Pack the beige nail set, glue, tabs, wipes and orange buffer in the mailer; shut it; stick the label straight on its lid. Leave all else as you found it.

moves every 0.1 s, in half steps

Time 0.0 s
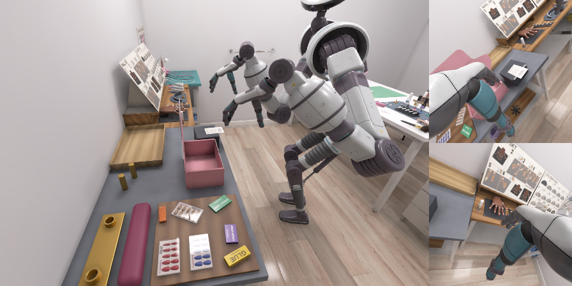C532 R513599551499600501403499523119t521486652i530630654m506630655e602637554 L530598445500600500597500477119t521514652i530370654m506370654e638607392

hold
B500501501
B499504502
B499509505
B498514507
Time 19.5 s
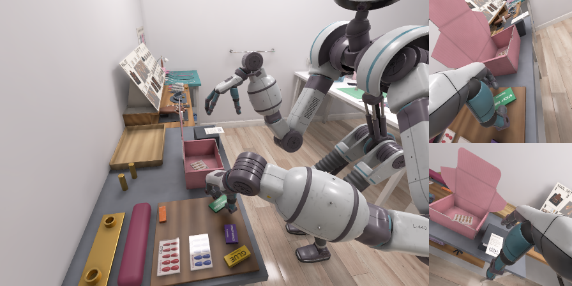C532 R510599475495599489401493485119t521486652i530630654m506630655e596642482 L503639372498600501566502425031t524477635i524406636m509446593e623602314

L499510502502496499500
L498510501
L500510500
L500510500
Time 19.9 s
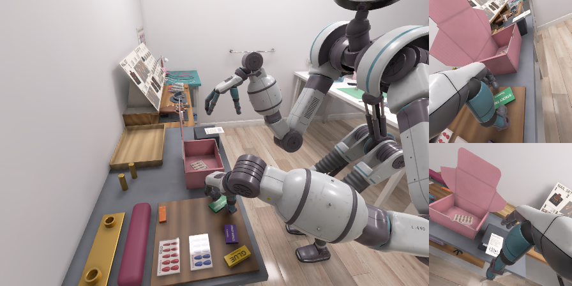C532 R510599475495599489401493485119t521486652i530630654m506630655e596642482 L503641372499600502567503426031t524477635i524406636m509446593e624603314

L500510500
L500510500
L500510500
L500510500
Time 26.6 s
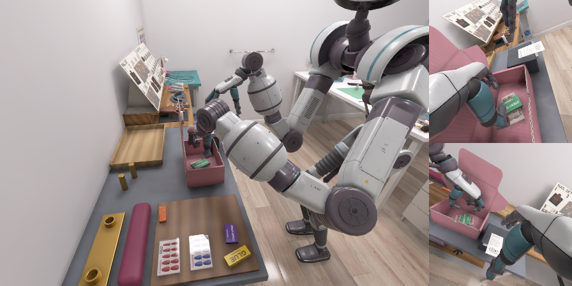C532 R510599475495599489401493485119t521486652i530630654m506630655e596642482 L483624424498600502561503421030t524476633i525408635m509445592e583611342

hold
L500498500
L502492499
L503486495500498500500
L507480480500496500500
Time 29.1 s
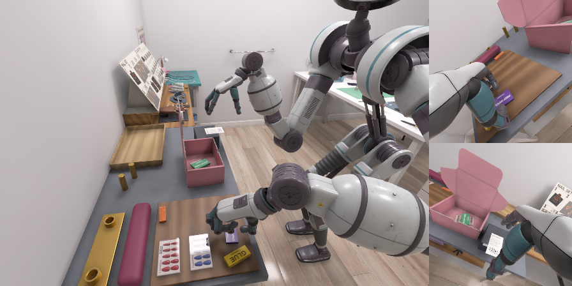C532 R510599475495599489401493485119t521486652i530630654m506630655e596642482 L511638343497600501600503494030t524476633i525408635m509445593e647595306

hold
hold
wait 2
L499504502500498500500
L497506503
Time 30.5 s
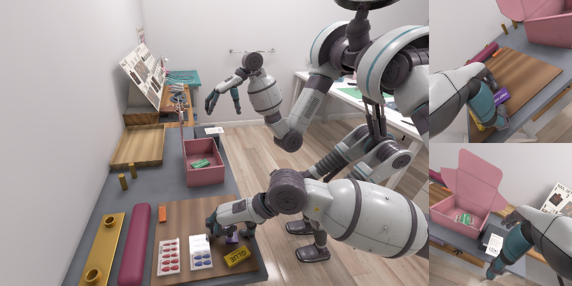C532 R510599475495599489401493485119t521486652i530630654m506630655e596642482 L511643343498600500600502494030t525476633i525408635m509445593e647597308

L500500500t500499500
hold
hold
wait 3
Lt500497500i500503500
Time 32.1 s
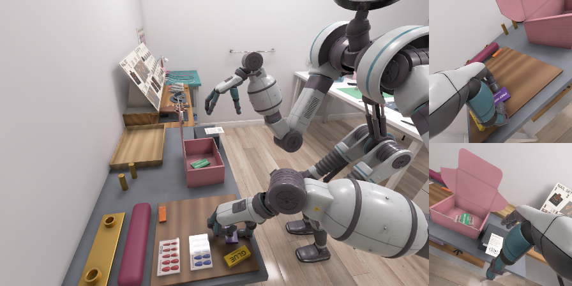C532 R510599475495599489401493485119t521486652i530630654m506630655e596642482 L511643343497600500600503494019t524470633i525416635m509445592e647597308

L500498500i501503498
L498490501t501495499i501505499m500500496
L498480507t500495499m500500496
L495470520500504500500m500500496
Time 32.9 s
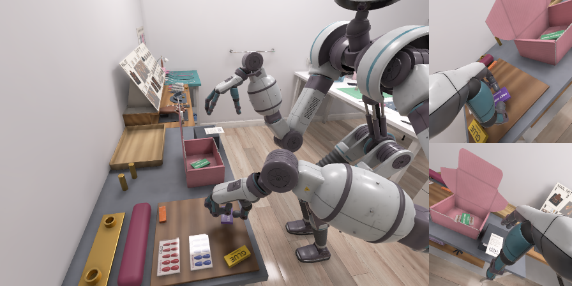C532 R510599475495599489401493485119t521486652i530630654m506630655e596642482 L507633355497600500599503483017t524468633i526417635m509446582e639597308

L473460594500534500500m500499497
L473462596502532499500
L475464595502530499500
L475464595500530500500
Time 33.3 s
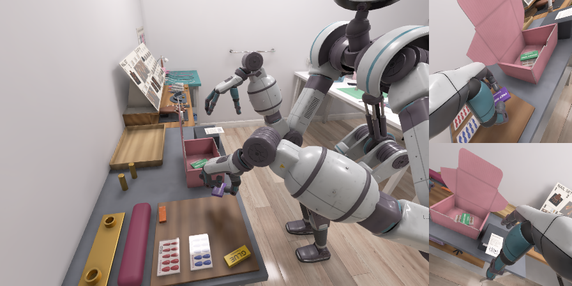C532 R510599475495599489401493485119t521486652i530630654m506630655e596642482 L502626372498600500593502464017t524468633i526417635m509445579e623600313

L476466597500530500500
L476470597502528501500
L473478596502526501500
L470486591502526499500
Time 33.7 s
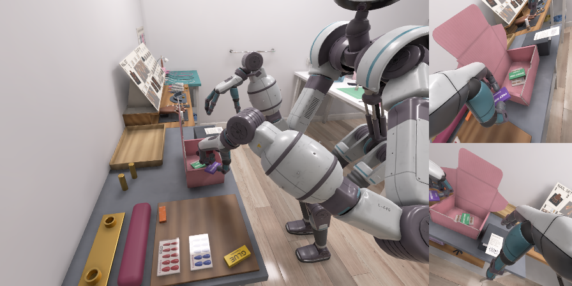C532 R510599475495599489401493485119t521486652i530630654m506630655e596642482 L496619395498600501583503444017t524468633i526417635m509445579e607605321

L466494590500526500500
L463500588500526500500
L463504586500526500500
L465504579502524501500
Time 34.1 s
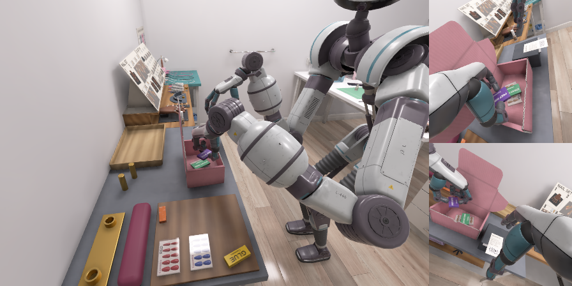C532 R510599475495599489401493485119t521486652i530630654m506630655e596642482 L488619413499600501571502429017t524468633i526417635m509445579e590608333

L470504568502520501500
L480504549501514502500
L487500530501508502500
hold
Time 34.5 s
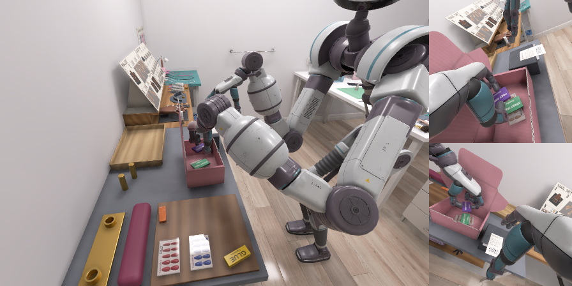C532 R510599475495599489401493485119t521486652i530630654m506630655e596642482 L484620425498600502562502422017t524468633i526417635m509445579e582609341

hold
L501500498500500500500
hold
L500508500
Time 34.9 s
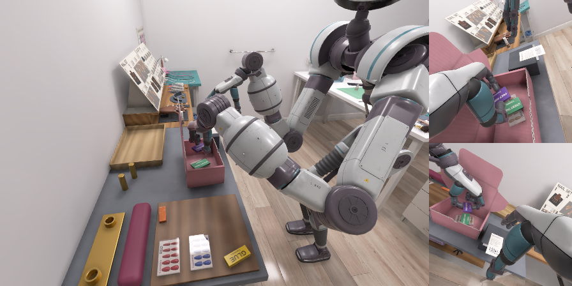C532 R510599475495599489401493485119t521486652i530630654m506630655e596642482 L484620425498600502562503421017t524468633i526417635m509445579e582609341

L498522501
L500542500
L500562500
L500570500
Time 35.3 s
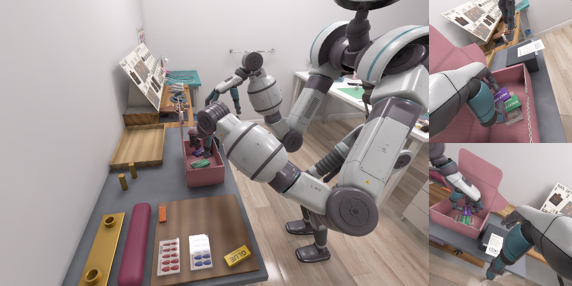C532 R510599475495599489401493485119t521486652i530630654m506630655e596642482 L483628425499600502562502421017t524468633i526417635m509445579e585612341

L500562500
L500546500
L500526500
L502514499
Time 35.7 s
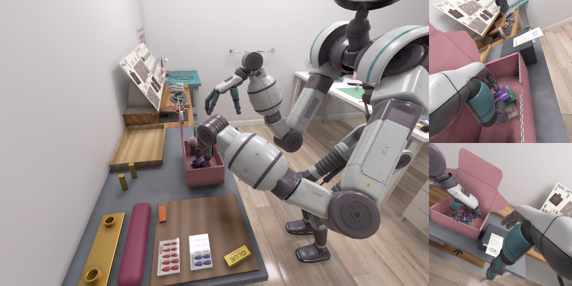C532 R510599475495599489401493485119t521486652i530630654m506630655e596642482 L483638425498600502562502421017t524468633i526417635m509445579e588615342

hold
hold
hold
Lt500497499i500503499
L500502500t500499500i500501500
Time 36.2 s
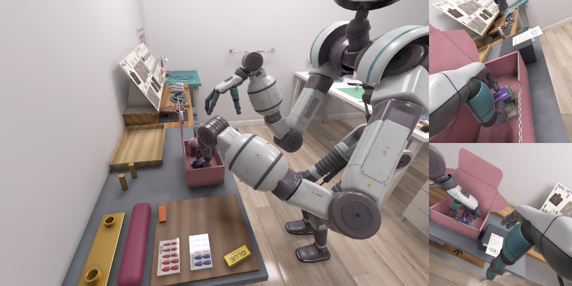C532 R510599475495599489401493485119t521486652i530630654m506630655e596642482 L484639425498600502562502421017t524468633i526416635m509445579e588615342

L500500500t500501500i500499500
L500498500
L500494500t500502500i500499500
L500494500i500499500
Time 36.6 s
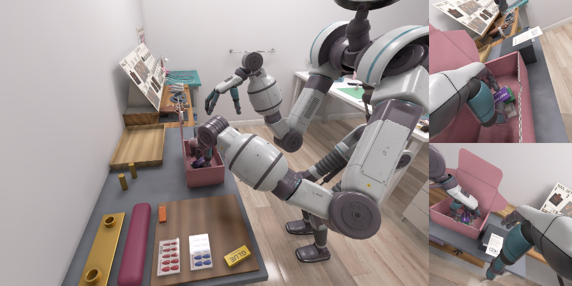C532 R510599475495599489401493485119t521486652i530630654m506630655e596642482 L484638425498600502562502421019t524469634i525415635m509445579e588615342

L500488500t500506501i499495500
L502478499t500506500i499494500m500501506
L504458501m500500507
L509442502t500501499m500500507
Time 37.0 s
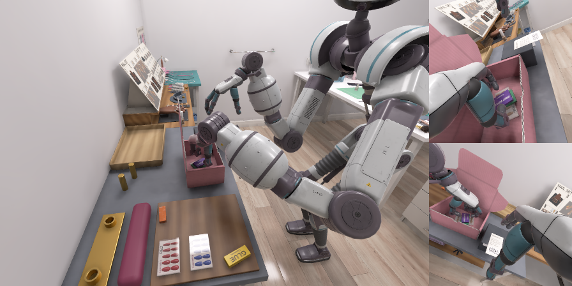C532 R510599475495599489401493485119t521486652i530630654m506630655e596642482 L484634425498600502562503422028t524476634i525409635m509445584e587614342

L513442503m500500507
L515456502m500501506
L511476501
Lm500500502
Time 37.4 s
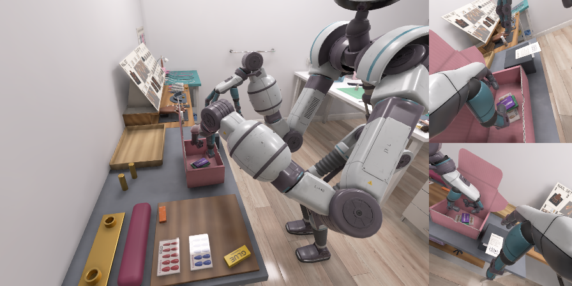C532 R510599475495599489401493485119t521486652i530630654m506630655e596642482 L487624425498600502562503422028t524475633i524409635m509446592e585611340

hold
hold
Lt500501501i500498502m500500501
Lt501506509i500490511m499499514
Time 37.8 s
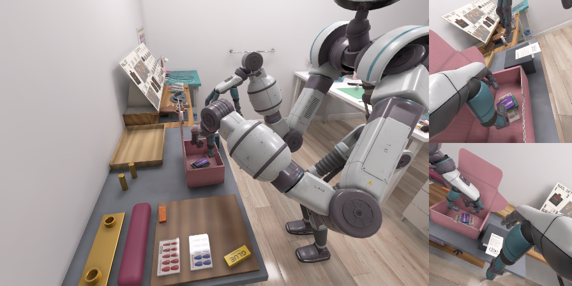C532 R510599475495599489401493485119t521486652i530630654m506630655e596642482 L487624425498600502562503422028t524476633i524408636m509446593e585611340

Lt502519518i501477518m498487538
Lt500530518i503471515m497452556
Lt500530509i505477507m498429545
Lt497518501i505489501m499439521
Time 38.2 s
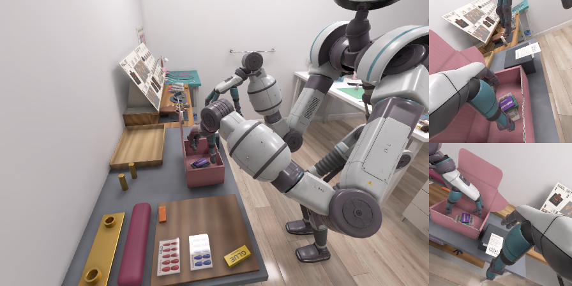C532 R510599475495599489401493485119t521486652i530630654m506630655e596642482 L487624425498600502562503422107t525509653i528374655m506389655e585611340

Lt497508498i503495499m500472502
Li501497499m500489499
hold
L502494493t499496501i500505501m500504500
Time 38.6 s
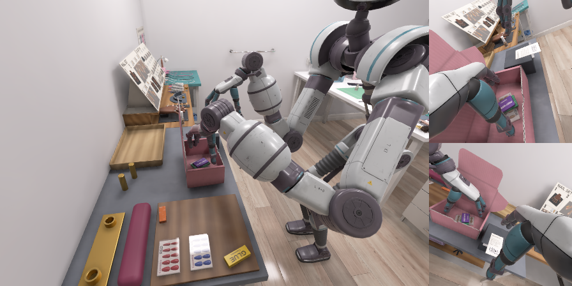C532 R510599475495599489401493485119t521486652i530630654m506630655e596642482 L487624425498600502562503422119t522513652i530371654m506370654e585611340

L508486481t500492501i500509501m500510500
L515474463t500489501i500511501m500512500
L522462443t500489500i500510500m500511500
L525456423t500490500i500510500m500510500
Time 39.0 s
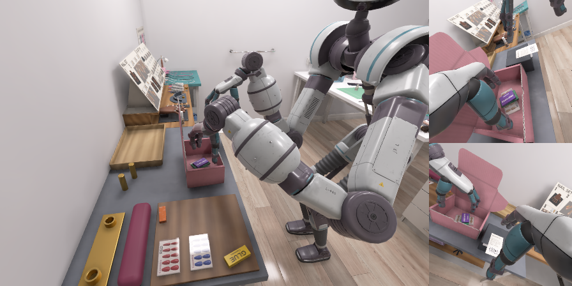C532 R510599475495599489401493485119t521486652i530630654m506630655e596642482 L490618416498600502562503422095t522500653i530385655m506385654e588608335

L529456414499502498500t500490500i500510500m500511500
L530470408499504498500t500489500i500510500m500511500
L526488402t500489500i500510500m500511500
L525508398499504498500t500489500i500510500m500511500e564480450
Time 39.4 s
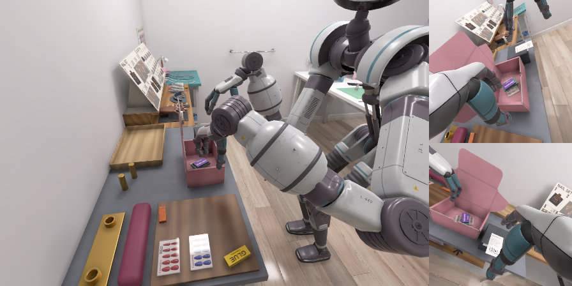C532 R510599475495599489401493485119t521486652i530630654m506630655e596642482 L496612397498600502560503420068t522487653i530398655m506399654e598601323

L525518396499506498500t500490500i500511500m500511500
L524522394501506498500t500491500i500511500m500510500
L524522394500506500500t500491500i500505500m500505500
L524522394500506500500t500498500i500504500m500503500
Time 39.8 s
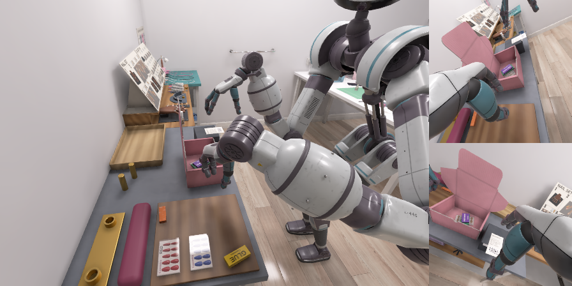C532 R510599475495599489401493485119t521486652i530630654m506630655e596642482 L502617375498600502556503418046t522476653i530409655m506409654e613597313

L524522394499506498500t500497500
L524524394499506498500t500500499i500503500
L525526396t500495499i500504499m500502499
L525526398t500498500i500500499m500501500
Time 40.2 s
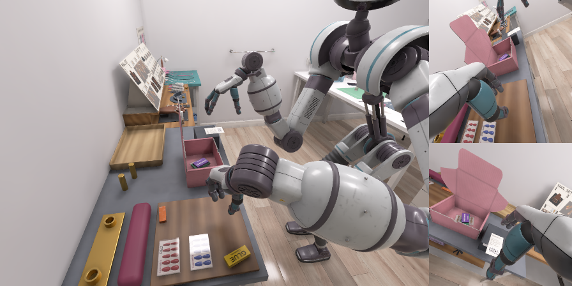C532 R510599475495599489401493485119t521486652i530630654m506630655e596642482 L507622353498600503554503416041t522473653i530413654m506411654e624591307

L527526398499502498500i500501499
L526528400499506498500i500498501m500499501
L525530405498508501500
L520532420498506501500
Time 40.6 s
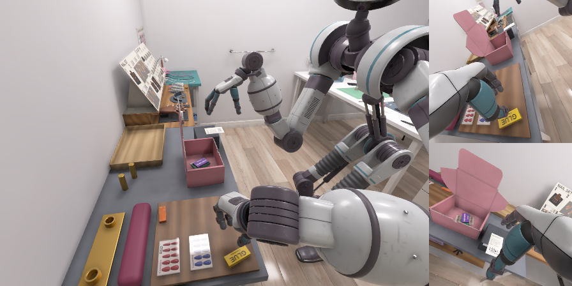C532 R510599475495599489401493485119t521486652i530630654m506630655e596642482 L513627333498600503550503413042t522473653i530411655m506411655e633586303

L514534443498504499500
L508532467499504498500
L503528487
L499518498
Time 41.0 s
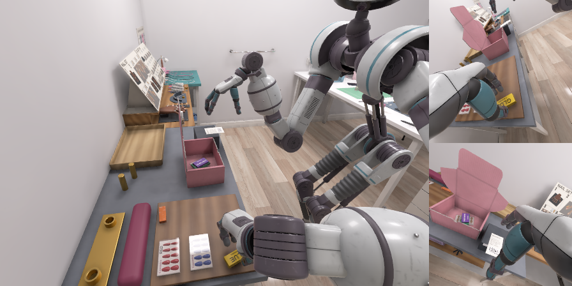C532 R510599475495599489401493485119t521486652i530630654m506630655e596642482 L515633327499600503548503412042t522473653i530411655m506411655e635587303

L499508502
hold
hold
hold
L502502499498496501500
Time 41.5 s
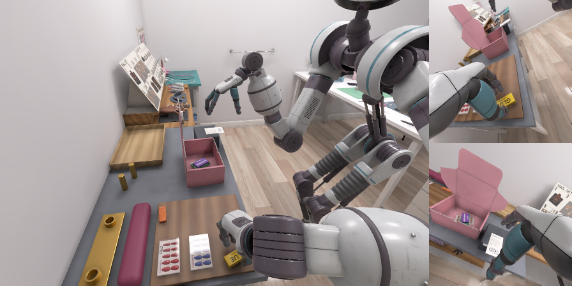C532 R510599475495599489401493485119t521486652i530630654m506630655e596642482 L515634327499600503548503412042t522473653i530411655m506411655e634588304

L504506499498494501500
L504508499
L504510499500496500500
L502512499
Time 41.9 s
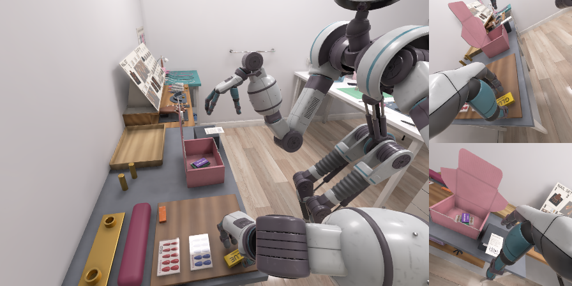C532 R510599475495599489401493485119t521486652i530630654m506630655e596642482 L515635327499600502551502414042t522473653i530411655m506411655e636587303

L500512500
L500512500
L500510500
L500510500
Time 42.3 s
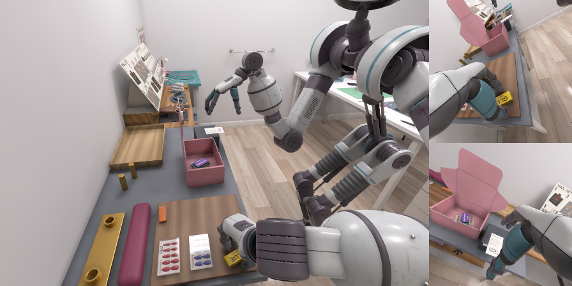C532 R510599475495599489401493485119t521486652i530630654m506630655e596642482 L515637327499600502552502414042t522473653i530411655m506411655e637588304

L500500500
hold
hold
hold
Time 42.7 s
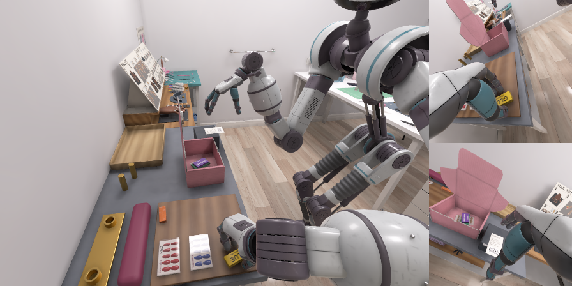C532 R510599475495599489401493485119t521486652i530630654m506630655e596642482 L515637327499600501552502414042t522473653i530411655m506411655e637588304

hold
Lt499500500
Lt500498500i500505499m500504499
Lt500495500i500507499m500506499
Lm500505500
Lt500496500i500504500m500504500
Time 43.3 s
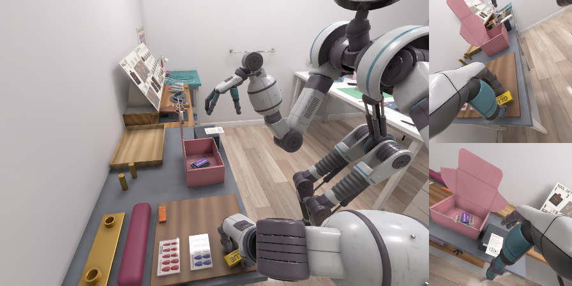C532 R510599475495599489401493485119t521486652i530630654m506630655e596642482 L515637327499600502552502414033t522470653i530417654m506416654e637588304

Lt500496500i500504500m500504500
Lt500496500m500505500
Lt500496500i500504500m500504500
Lt500499500i500504500m500505500
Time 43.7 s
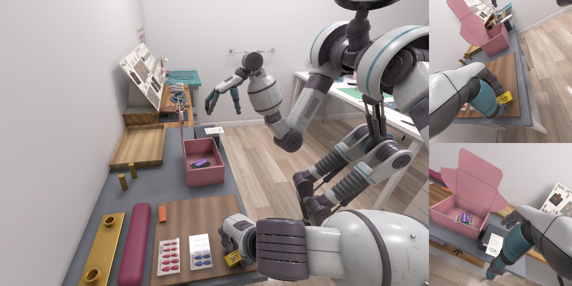C532 R510599475495599489401493485119t521486652i530630654m506630655e596642482 L515637327499600501552502414027t522467653i530420654m506420654e637588304

Lt500499500i500499500m500501500
Lt500495498i500501499
Lt500490498i500503499m500501499
Lt500490498i500505499m500503499
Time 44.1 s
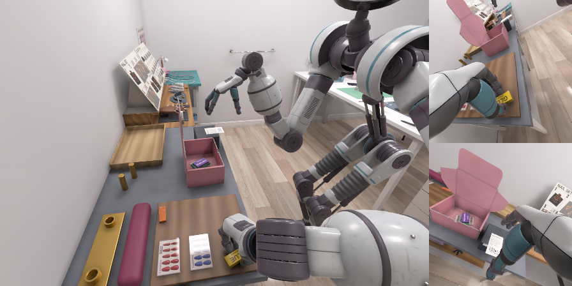C532 R510599475495599489401493485119t521486652i530630654m506630655e596642482 L515637327499600502552502414024t522465653i530421654m506420655e637588304

L500498500
L500490500i500506498m500504498
L498482507
L493474522
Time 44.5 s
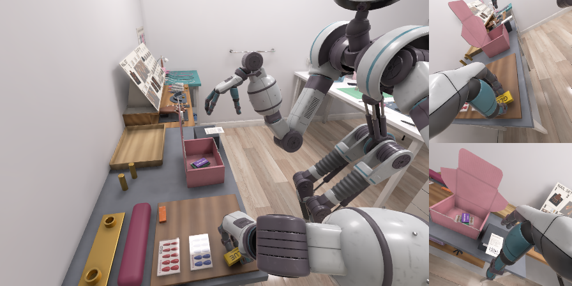C532 R510599475495599489401493485119t521486652i530630654m506630655e596642482 L515635328499600502552502414024t522465653i530422654m506421654e636587303

L488470542
L480468567
L475470587
L472472598502502499500
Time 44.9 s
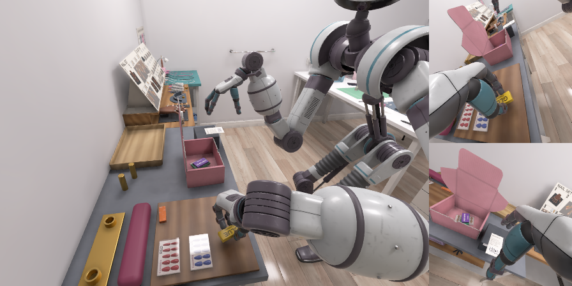C532 R510599475495599489401493485119t521486652i530630654m506630655e596642482 L511629342499600501552502414024t522465653i530422654m506421654e632589305

L470472599
L470472599
L468472599501500502500
L469472601
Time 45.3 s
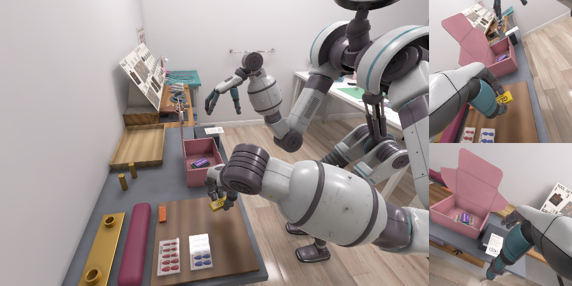C532 R510599475495599489401493485119t521486652i530630654m506630655e596642482 L504623363499600502551502414024t522465653i530422654m506421654e621594310

L471474601
L471474601
L471474601
L471474601
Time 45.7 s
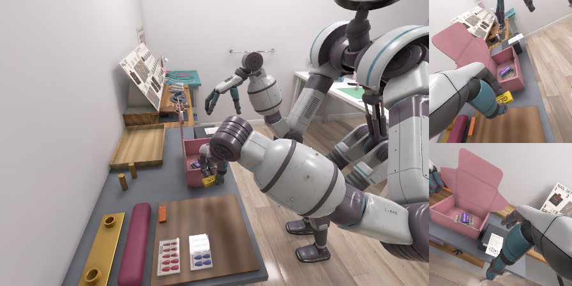C532 R510599475495599489401493485119t521486652i530630654m506630655e596642482 L497618384499600502551502414024t522465653i530422654m506421654e607599317

L471476601
L469476601501502502500
L471478601
L472486598
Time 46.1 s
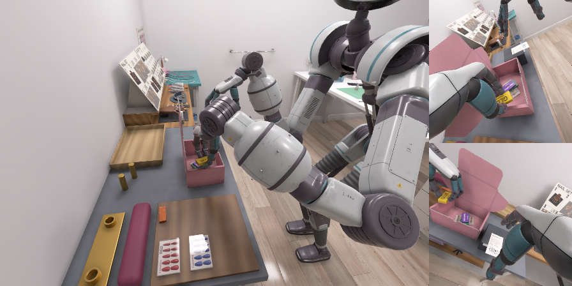C532 R510599475495599489401493485119t521486652i530630654m506630655e596642482 L491613405499600502550502414024t522465653i530422654m506421654e592603328

L473494596
L476504589
L481508577
L487508555
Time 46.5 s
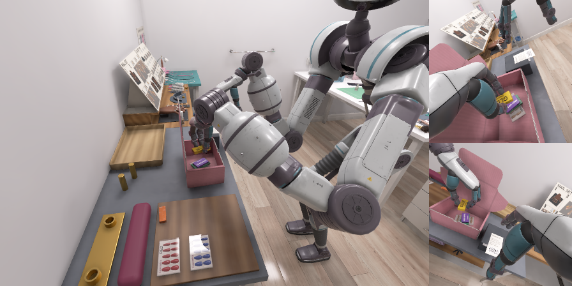C532 R510599475495599489401493485119t521486652i530630654m506630655e596642482 L486614423499600502550502414024t522465653i530422654m506421654e581606339

L492506533
L495502514
hold
hold
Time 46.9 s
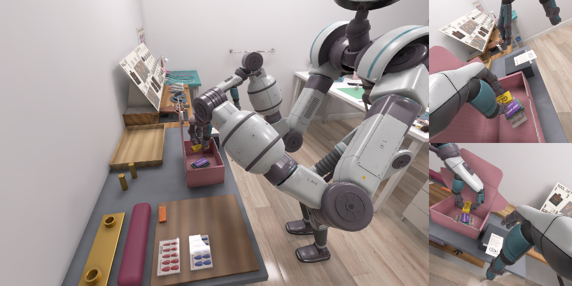C532 R510599475495599489401493485119t521486652i530630654m506630655e596642482 L485615425498600502550503414024t522465653i530422654m506421654e579607342

hold
L500514500
L500532500
L502552501
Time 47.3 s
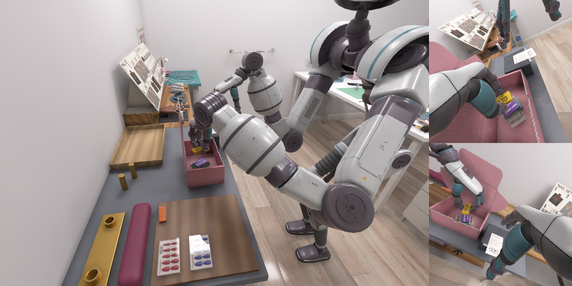C532 R510599475495599489401493485119t521486652i530630654m506630655e596642482 L485619426498600502550503414024t522465653i530422654m506421654e580608342

L502564501502502499500
L502560499
L500546500500500500500
L500528500
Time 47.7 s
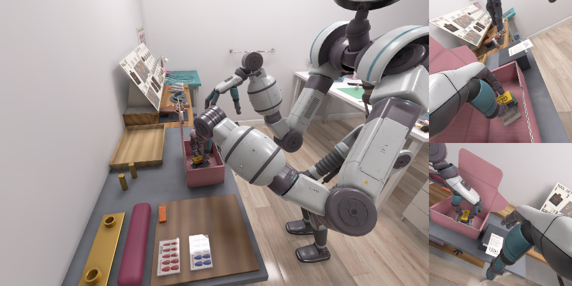C532 R510599475495599489401493485119t521486652i530630654m506630655e596642482 L485630426499600503550503413024t522465653i530422654m506421654e584612342

L501516502
L500506500
hold
hold
hold
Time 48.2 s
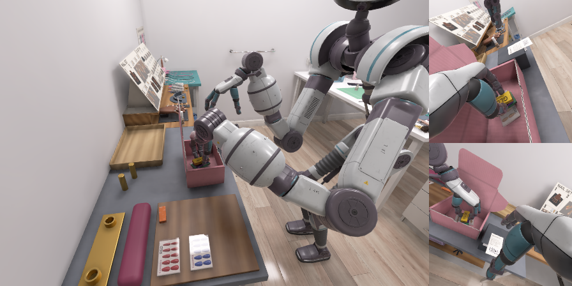C532 R510599475495599489401493485119t521486652i530630654m506630655e596642482 L485632426499600503550503413024t522465653i530422654m506421654e585613342

Le495476481
Le492452461
Le487438452
Le488438455
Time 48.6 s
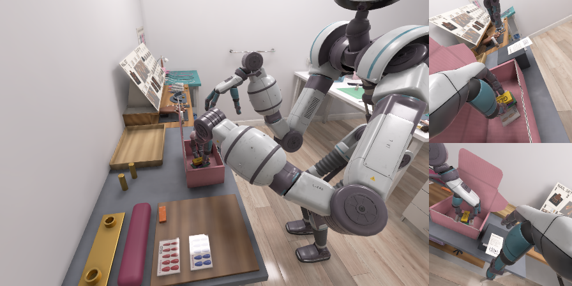C532 R510599475495599489401493485119t521486652i530630654m506630655e596642482 L485632426499600502550503413024t522465653i530422654m506421654e583605336

L500500500e487438460
L501500502e488438464
Le489440468
Le488440470
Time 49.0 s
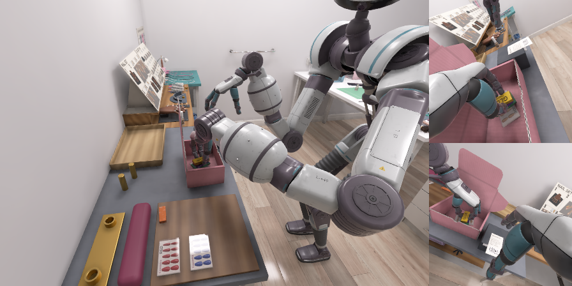C532 R510599475495599489401493485119t521486652i530630654m506630655e596642482 L485632426498600502550503413024t522465653i530422654m506421654e581592329

Le487440474
L501500498e490442476
Le489440480
Le487442483
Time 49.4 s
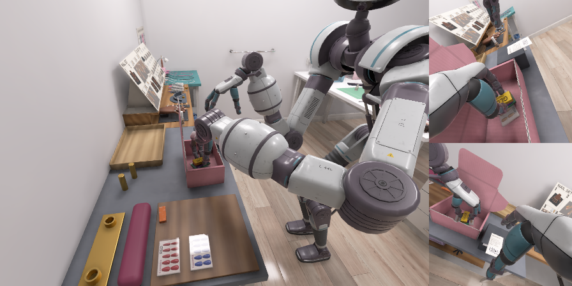C532 R510599475495599489401493485119t521486652i530630654m506630655e596642482 L485632426498600502550503413024t522465653i530422654m506421654e578580324

L500500500e486442487
Le485444489
Le485444491
L500500500499500498500e486446493
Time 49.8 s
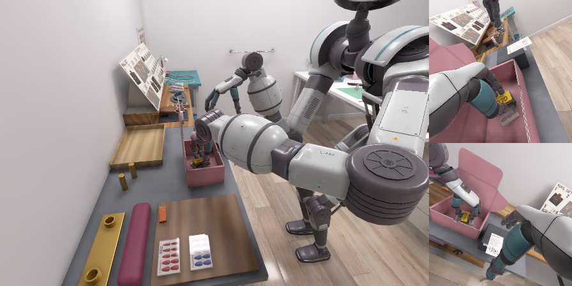C532 R510599475495599489401493485119t521486652i530630654m506630655e596642482 L485632426498600503550503413024t522465653i530422654m506421654e575568321

Le486448495
L499500498
hold
hold
